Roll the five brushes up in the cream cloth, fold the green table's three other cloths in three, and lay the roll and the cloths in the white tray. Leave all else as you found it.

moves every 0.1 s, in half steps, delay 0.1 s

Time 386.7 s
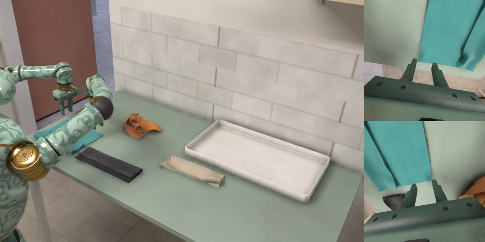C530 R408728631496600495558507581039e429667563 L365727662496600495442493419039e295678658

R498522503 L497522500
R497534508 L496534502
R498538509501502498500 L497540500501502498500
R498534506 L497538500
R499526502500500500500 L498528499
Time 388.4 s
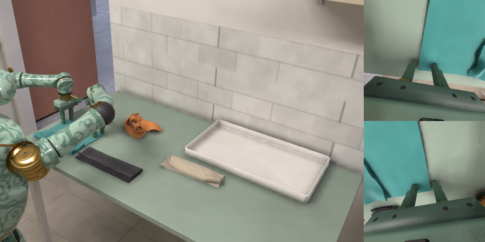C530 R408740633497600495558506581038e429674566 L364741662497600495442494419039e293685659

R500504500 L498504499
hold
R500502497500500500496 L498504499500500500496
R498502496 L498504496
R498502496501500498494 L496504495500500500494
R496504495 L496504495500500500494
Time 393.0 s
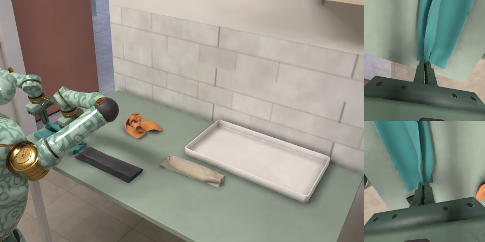C530 R389728607510598515557482580004e436661549 L346728636510598514443517420004e275679660

R480526473504500495500 L482526474507500498500
R482528474505500496500 L484526475505500496500
R486522479 L487522480504500498500
R491514486501500498500 L490514487504500498500
R496508492 L495508494501500498500
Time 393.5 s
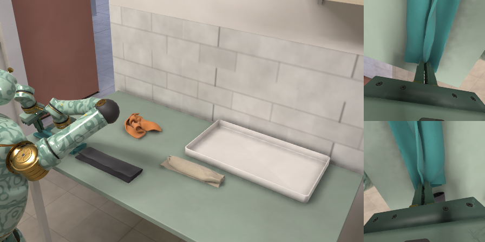C530 R384735600513597520557477579004e436663550 L342735629513597519443523421004e275682661

L497502498
hold
hold
R500498500501500498510 L500498500500500500510
R499498502500500500509e494492501 L500498500500500500509
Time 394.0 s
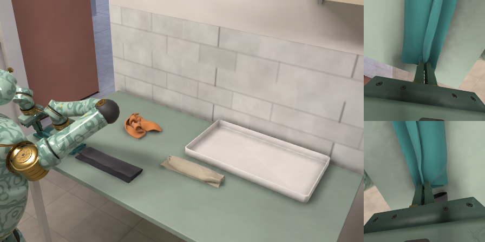C530 R384736599513597520556476579009e436664551 L341736629514597519444523421004e274683661

R499496502 L500496500
R500494500499500502508 L501496498499500502508
R500492497497500500500 L501494498498500503500
R500492497496500502509 L500492497498500503506
R495492496494500505500 L496492495495500504500
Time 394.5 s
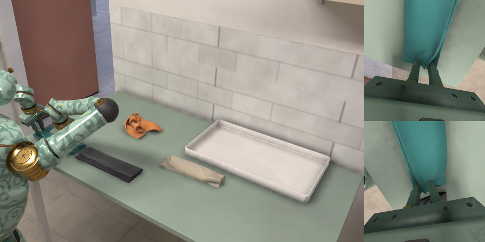C530 R384735599512598518557478580024e435662550 L341735628512598518443521421025e275682661

R493490490490500507503 L493490490490500507500
R489488484487498508500 L488488483486500509500
R486486479484500511500 L486486479484500511504
R482484474481500516500 L482484474479500514500
R479482472478500516503 L480482473478500516500
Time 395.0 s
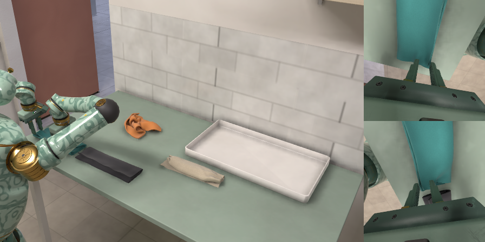C530 R381732596504600506558492581027e436663550 L339732625504600506442508419029e275682661

R484474478480500513500 L484474478482500514500
R491464488486500509500 L490464487487500510500
R500450497492500507500 L500450497491500506500
R502442504495500504500 L505442504495500504500
R504452505 L504450505498500503500
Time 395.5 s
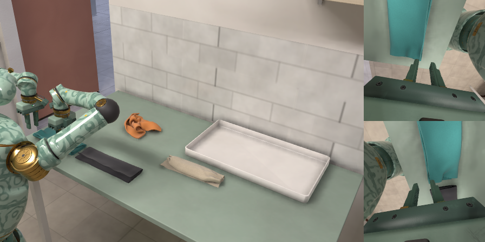C530 R379722592495600493557509581030e436662548 L336722621495600493442491419029e276679660

R504466505 L504466505
R503482502 L503484502
hold
L498498499
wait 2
B502497500
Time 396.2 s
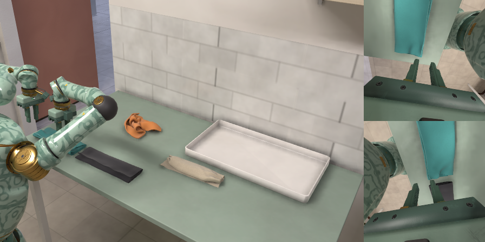C530 R379716593494600492557510581030e435658547 L337716622493599492442490419029e276674659

B505491500
R503500500499500502500 B507485500
B510479500
B513474500
B515470500
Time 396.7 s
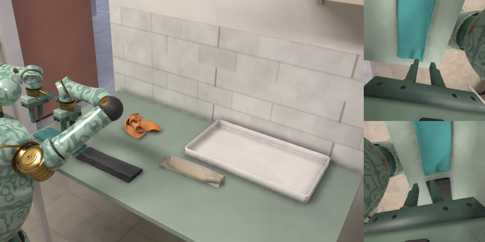C530 R386716592494599491557510581030e442658546 L343716621494599492442490419029e283674658

B517467500
B518465500
B518464500
B519463500
B518465499
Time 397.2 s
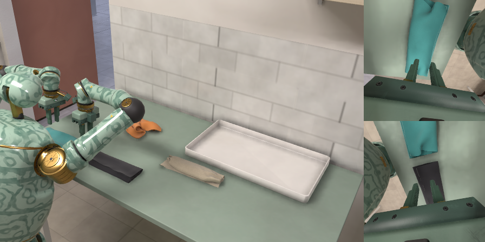C530 R406716589494599491557510581030e462658543 L364716618493599492442490419029e303674655

B517467499
B515471500
B512475500
B510480500
B507486500
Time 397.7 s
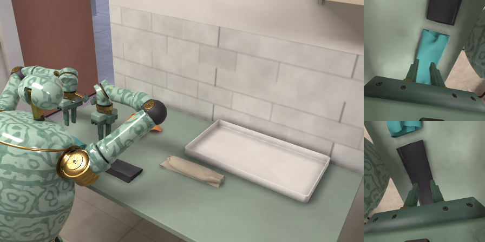C530 R425716586494599492557510581030e481658540 L383716616493599492442490419029e322674652

B504493500
hold
hold
hold
hold
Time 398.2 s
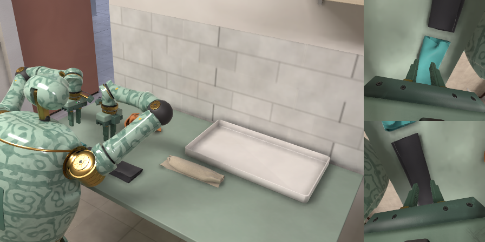C530 R429716586494599492557510581030e485658539 L387716615493599492442490419029e326674652

R512502514503496500500 L506498505500492500503
R527506530504490498500 L512498511503484500500
R542512547506486499500 L520498517503478500500
R551514558507482498503 L525496524503472500500
R558516563508480496500 L526496525504468498500
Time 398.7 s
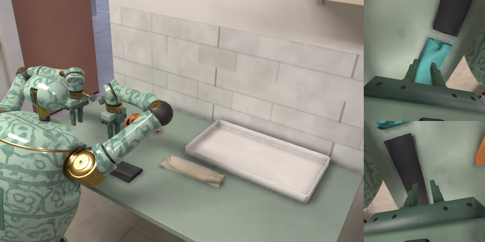C530 R435718592495600494552508585030e485659540 L389716617494600493451491413032e327674652

R558516563510480497500 L525496524504468498503
R556516562510482497500 L525496524506470499500
R557516565510482497500 L526496525506468499500
R557514565510480497500 L526496525504468498500
R555514563510480497500 L525498524503468500500
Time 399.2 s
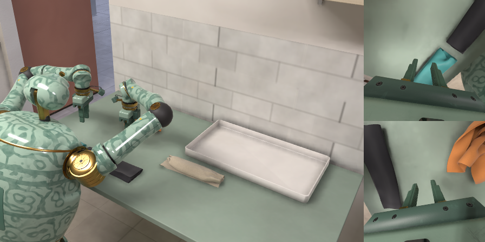C530 R451722609498600500536501593033e485663544 L397715624497600495479494402035e331674652

R555516563511480496500 L525496524504468498500
R557514565511480496503 L526496522504468498504
R557514565510482497500 L526496522506470499500
R557514565510482497500 L525496524506470499500
R557516565510480497500 L525496524504468498500
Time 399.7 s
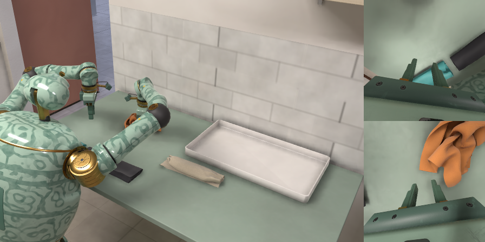C530 R466726627499600507518493598036e482668552 L404714631499600497509497400039e335674651

R553514562508482496500 L522496524504470498500
R542510551508486496500 L518496519503476500500
R529506534507490498500 L513496512503484500500
R514502518504494498500 L506498505
L503498500501498498500
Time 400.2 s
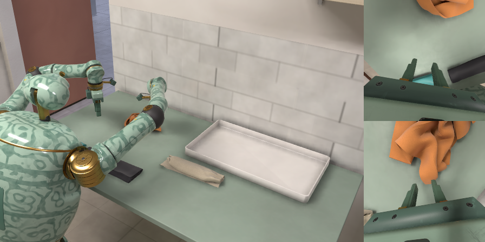C530 R479730641500599513503487599036e477675561 L410714637499600500533500406039e340673650

hold
hold
L498500499
hold
R499504502500498500500
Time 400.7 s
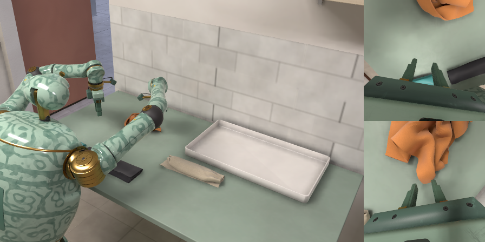C530 R479730642500599513502487599036e476675562 L410714637500600500534500406039e340673650

R496512505500492500500
R496522509500490500500 L498498499
R496530509500488500500
R496530505498492499500
R499526502500496500500
